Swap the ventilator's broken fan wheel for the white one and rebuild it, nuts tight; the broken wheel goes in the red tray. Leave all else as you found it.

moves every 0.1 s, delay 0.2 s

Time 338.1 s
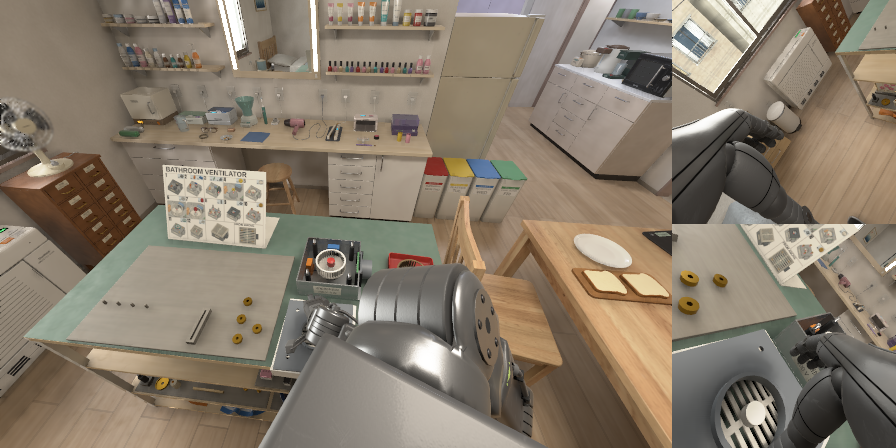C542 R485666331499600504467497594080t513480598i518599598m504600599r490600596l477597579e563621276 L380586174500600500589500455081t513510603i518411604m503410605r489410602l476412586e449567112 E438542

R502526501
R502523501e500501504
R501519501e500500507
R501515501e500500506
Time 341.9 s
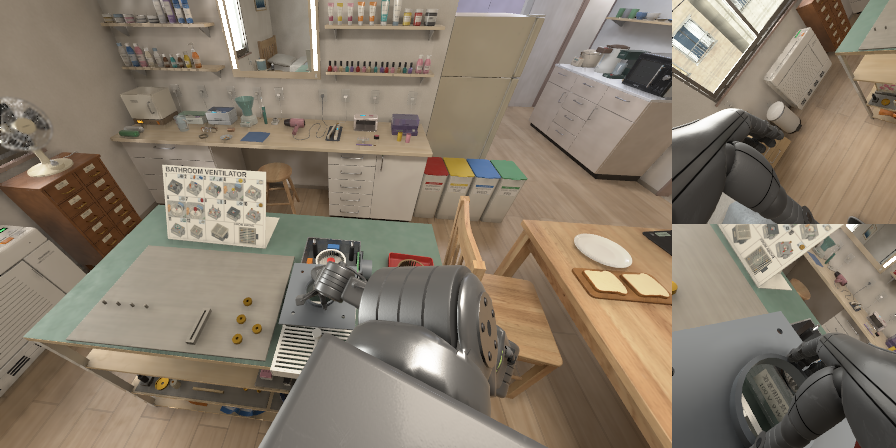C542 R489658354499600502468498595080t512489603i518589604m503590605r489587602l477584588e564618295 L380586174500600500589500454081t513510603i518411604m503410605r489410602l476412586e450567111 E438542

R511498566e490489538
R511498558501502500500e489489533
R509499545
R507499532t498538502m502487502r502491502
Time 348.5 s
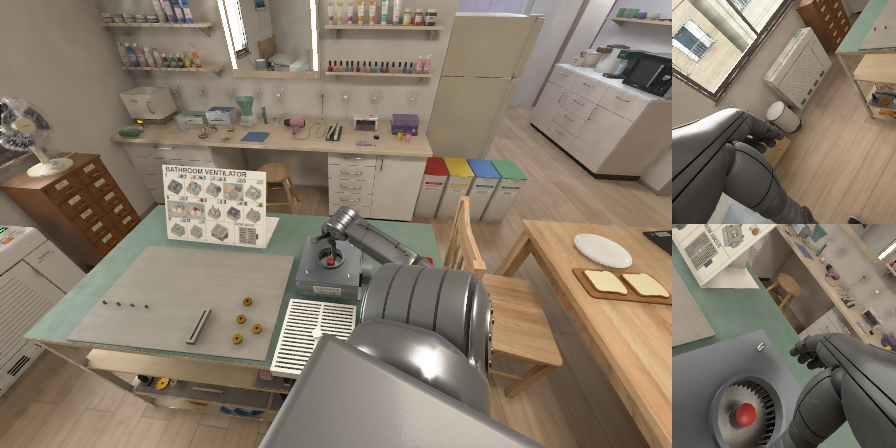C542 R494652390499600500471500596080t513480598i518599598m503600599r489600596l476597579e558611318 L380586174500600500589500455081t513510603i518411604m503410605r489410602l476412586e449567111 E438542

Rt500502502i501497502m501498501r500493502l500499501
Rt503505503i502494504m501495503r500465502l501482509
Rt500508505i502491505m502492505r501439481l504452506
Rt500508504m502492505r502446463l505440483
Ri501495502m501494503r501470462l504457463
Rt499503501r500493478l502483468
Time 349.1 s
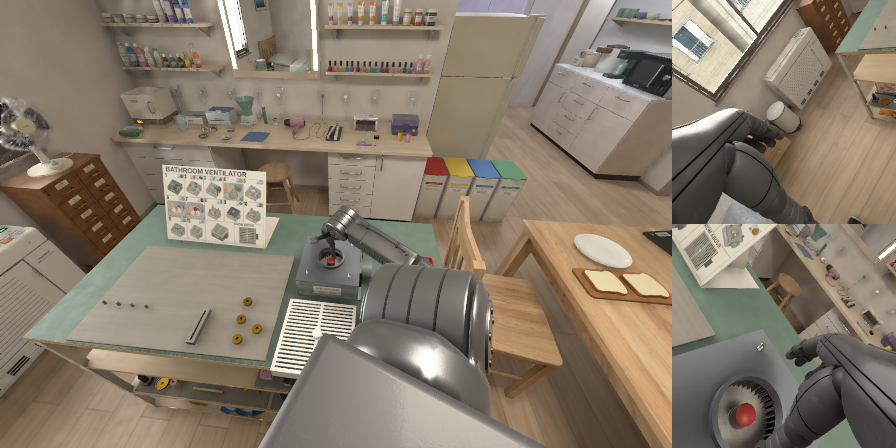C542 R494652390499600500471500596080t514485601i520592603m505594603r491550590l479562589e558611318 L380586174500600500589500455081t513510603i518411604m503410605r489410602l476412586e449567111 E438542

Ri500499501r501499490l501498483
hold
Rl500501498
Rr500500499l500500499
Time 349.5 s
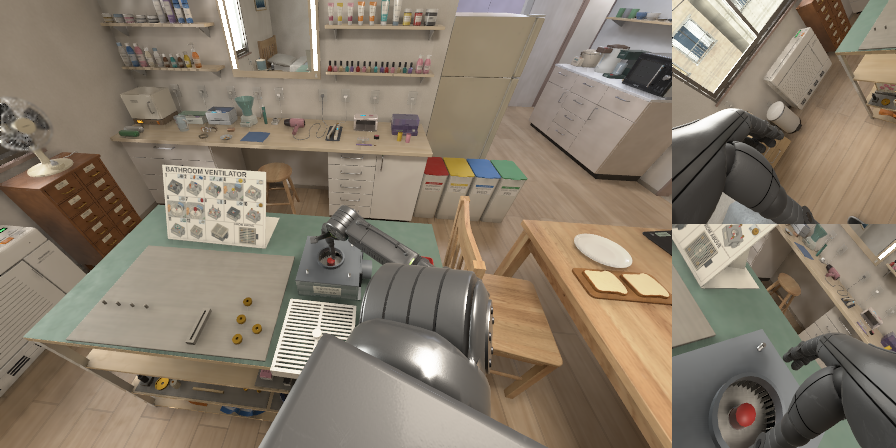C542 R494652390499600500471500596080t513489603i520590604m505590605r491534558l482532552e558611318 L380586174500600500589500455081t513510603i518411604m503410605r489410602l476412586e449567111 E438542

Rr500500499l500500499
R497500498500499500500t500510501i500495501m500494500
R490501495500496500500t500516501i500489501m500488500
R480503490500492500500t500515501i500487500m500487500
R469504486500488500500t500513500i500489500m500487500
R459506481500484500500t500506500i500489500m500488500e489501509
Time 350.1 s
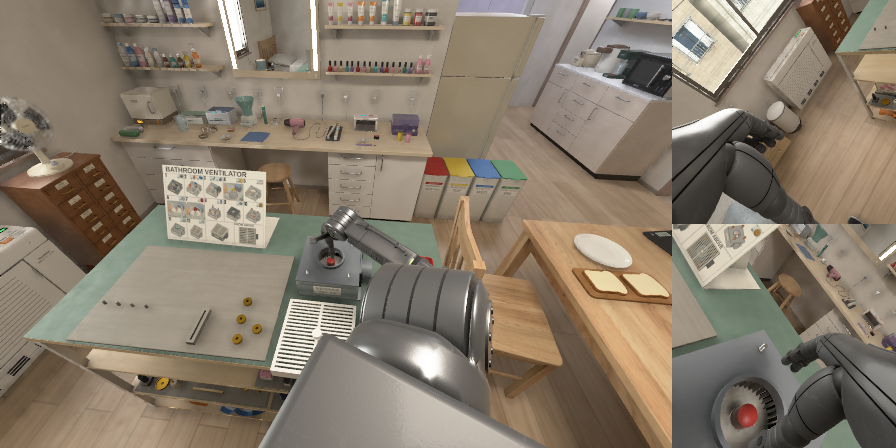C542 R493652390499600500470500595073t512498604i520583606m505584605r492534556l482533550e557611318 L380586174500600500589500455081t513510603i518411604m503410605r489410602l476412586e449567111 E438542

R450507477500481501500t500507500i500493500m500489500e484501512
R445508474500478501500t500505500m500495500
R442509473500477501500t500501500m500499500
R441511473500476500500t501509499i500495499m500497499r500500499l500500499
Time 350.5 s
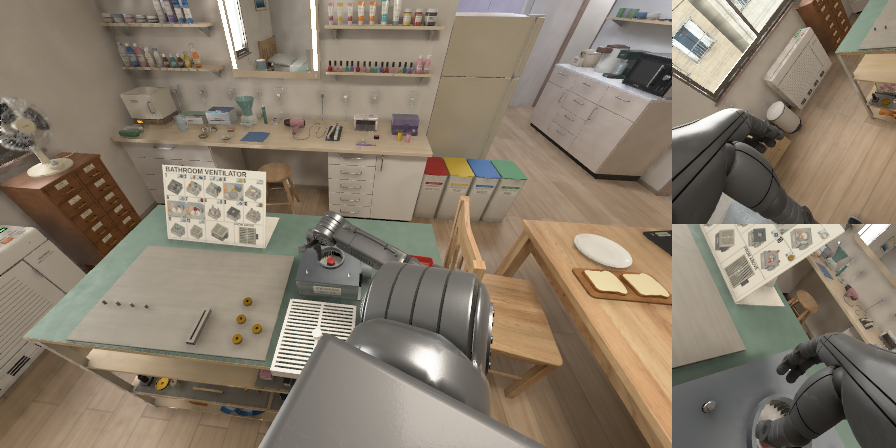C542 R479654383500600500453500588044t512511604i520568605m505567605r492534555l482533550e552612322 L380586174500600500589500455081t513510603i518411604m503410605r489410602l476412586e449567111 E438542

R441514473500476500500t500501500i500498500m500498500r499500500l501500500
R443518474500476501500t500508499i500496500m500496500r500500499
R444523474500477501500t500498501i500500501m500500501r500500501
R446527475500477501500t500498500
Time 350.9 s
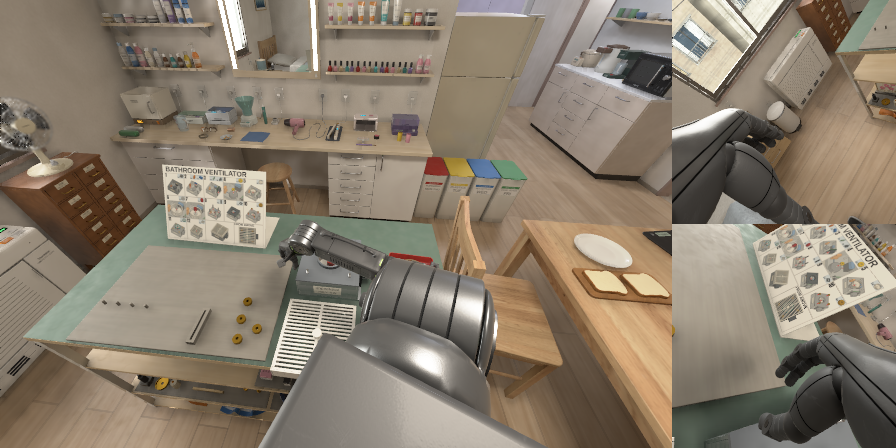C542 R462658376500600500434500575036t513516604i520565605m505565605r492534555l482533550e545613325 L380586174500600500589500455081t513510603i518411604m503410605r489410602l476412586e450567111 E438542

R447528475500477501500
R450527477500478501500t500498500
R455525479500480501500
R463520483500483501500
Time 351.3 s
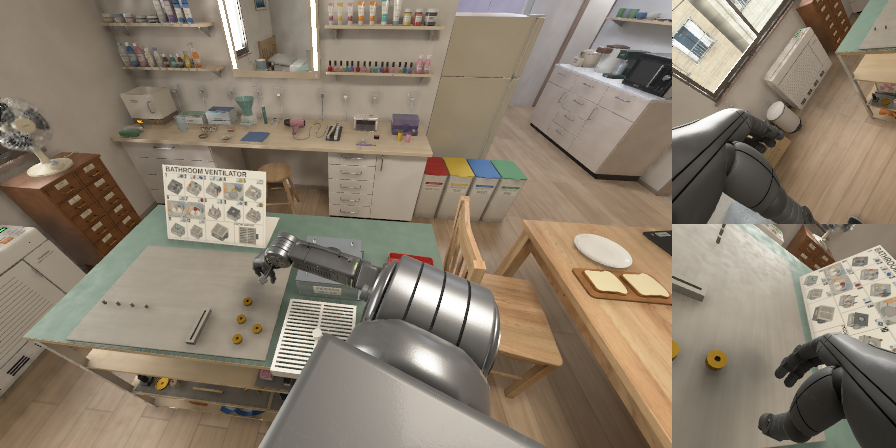C542 R442667366500600500415500553037t513515604i520565606m505564605r492534556l483533550e529616326 L380586174500600500589500455081t513510603i518411604m503410605r489410602l476412586e450567111 E438542

R472515486500487501500
R482510491500492501500
hold
hold
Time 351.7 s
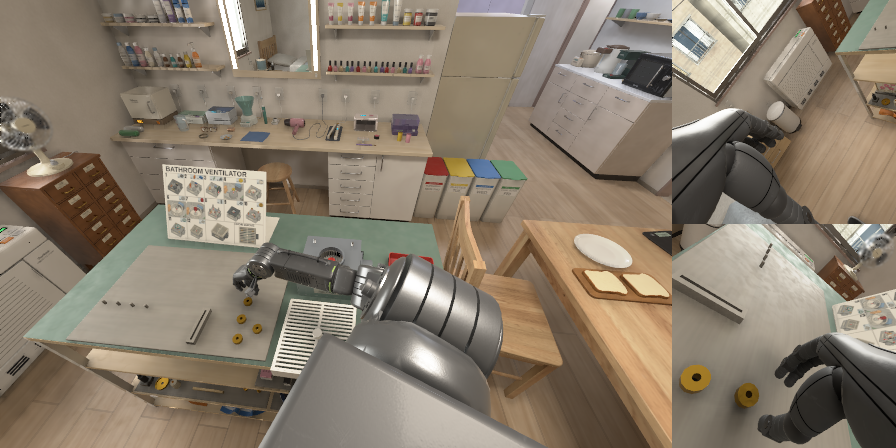C542 R431674361500600500407500537038t513514604i520565606m505564605r492534556l483533550e521617326 L380586174500600500589500455081t513510603i518411604m503410605r489410602l476412586e450567111 E438542

hold
hold
R500507499
R500515499
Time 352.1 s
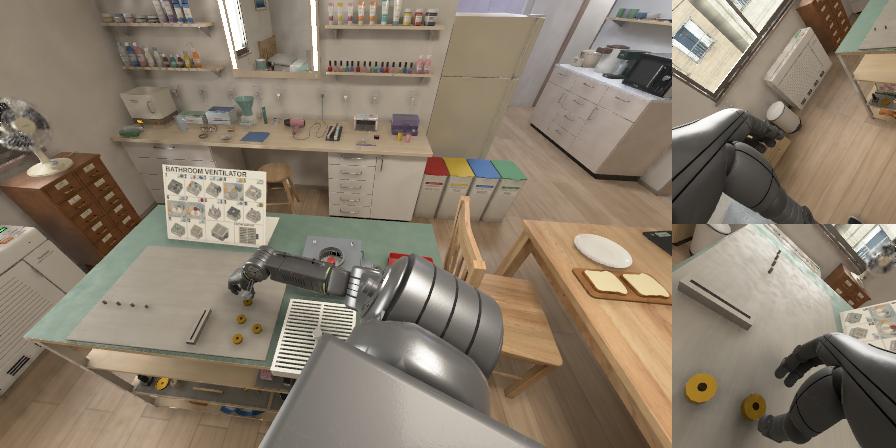C542 R429675360500600500406500534038t513514604i520565606m505564605r492534556l483533550e519617325 L380586174500600500589500455081t513510603i518411604m503410605r489410602l476412586e450567111 E438542

R501522499
R501524499
R502522499
R501519499
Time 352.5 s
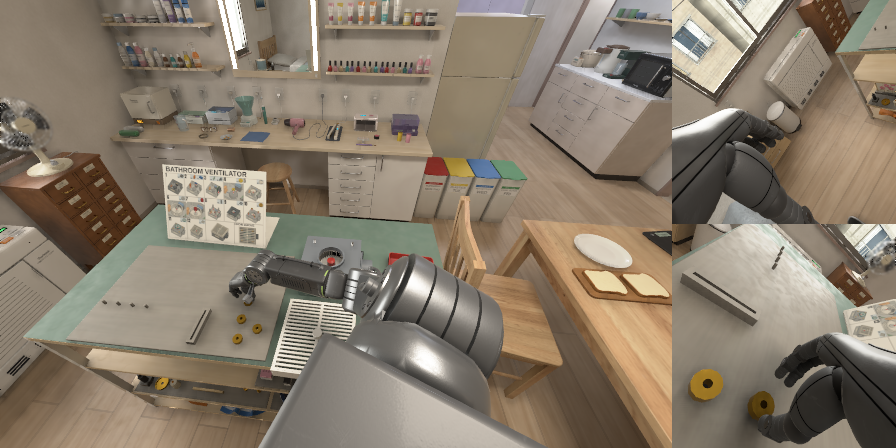C542 R428680360500600500406500534038t513514604i520565606m505564605r492534556l483533550e517618324 L380586174500600500589500455081t513510603i518411604m503410605r489410602l476412586e450567111 E438542

R501512500
R501506500
R501502500
hold
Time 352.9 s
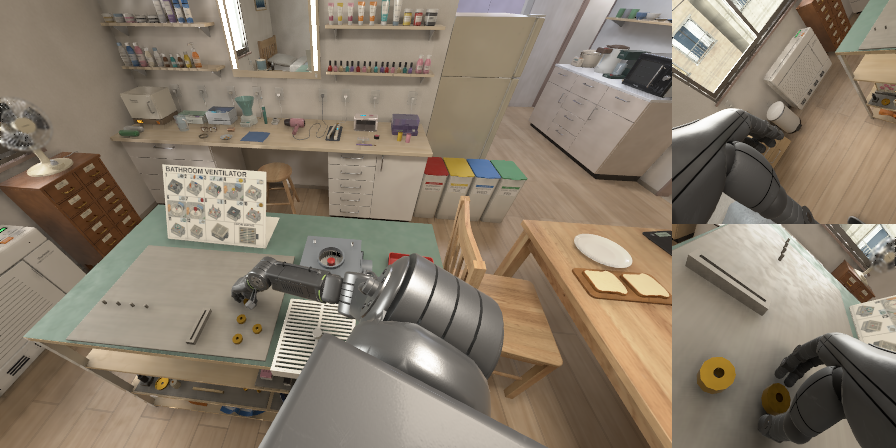C542 R428686360499600500406500534038t513514604i520565606m505564605r492534556l483533550e515619323 L380586174500600500589500455081t513510603i518411604m503410605r489410602l476412586e450567111 E438542

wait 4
R501499501
hold
hold
hold
Rt500503500i500496500m500497500
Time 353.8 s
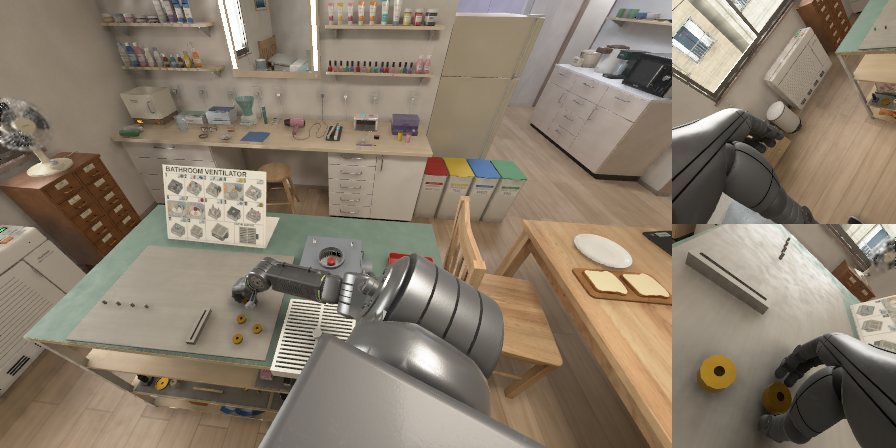C542 R428686360500600500406500534038t513514604i520565606m505564605r492534556l483533550e514619323 L380586174500600500589500455081t513510603i518411604m503410605r489410602l476412586e450567111 E438542

Rt500505500i500494500m500495500
Rt500505500i500494500m500495500
Rt500505500i500493500m500494500
Rt500504500i500493500m500494500
Rt500504500i500493500m500494500
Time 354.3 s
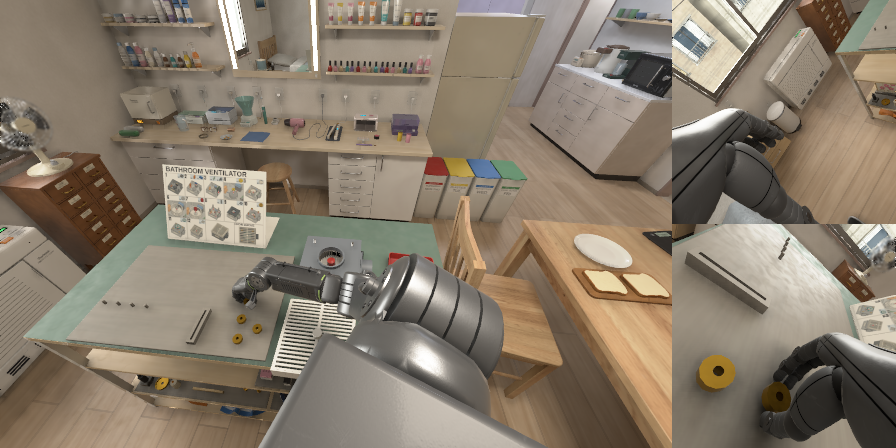C542 R428686360499600500406500534029t513518605i520560606m505560605r492534556l483533550e514619323 L380586174500600500589500455081t513510603i518411604m503410605r489410602l476412586e450567111 E438542

Rt500499500i500498500m500494500
Rt500506499i499495499m500497499r500500499
Rt502519495i499491497m500493497r500500498l500500498
Rt502524492i498489496m500492495r500500497
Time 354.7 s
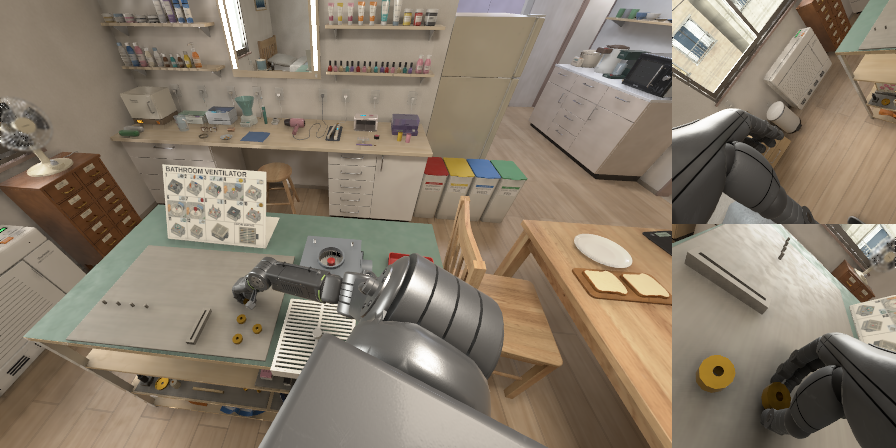C542 R428686360499600500406499534023t512519605i520554606m505554606r492534556l483533550e514619323 L380586174500600500589500455081t513510603i518411604m503410605r489410602l476412586e450567111 E438542

R501498500
R501493500t502522493i498487496m499490496r500500498l501500498
R502486500r500500498
R506477502i498486495r500500498l501500498
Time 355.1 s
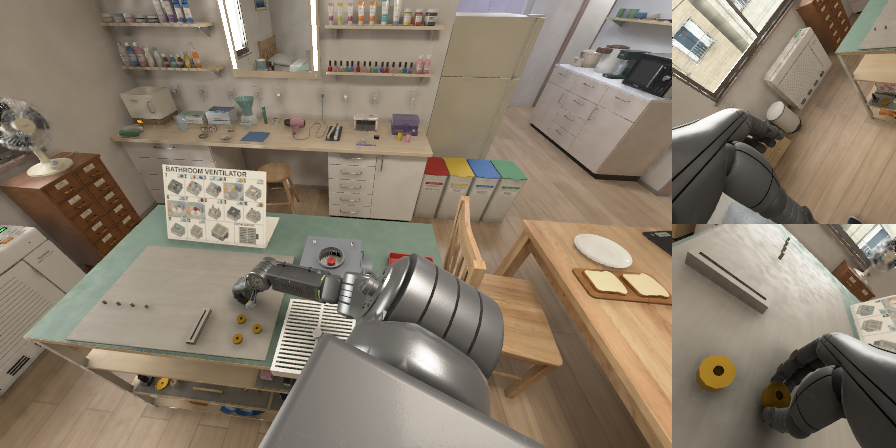C542 R428686360499600500406500534019t513522604i520555606m506554605r492534553l482533548e515619323 L380586174500600500589500455081t513510603i518411604m503410605r489410602l476412586e450567111 E438542

R511470506500502500500
R523466512500505500500r500500498l500500498
R534464518500507500500t503525491i498485495m500490495r500500498l500500498
R544463522499509500500t503528490i498484495m500488495r500500498
